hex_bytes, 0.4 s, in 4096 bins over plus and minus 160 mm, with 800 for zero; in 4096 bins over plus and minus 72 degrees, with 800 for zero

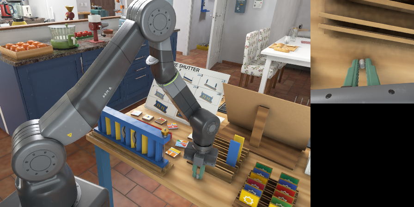R 174 613 639, 0 100 0, 92 0 -38, 13. Base. Camera 1429, 1 45 89, 100 -3 0

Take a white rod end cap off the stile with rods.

800800800800800800A33800800800
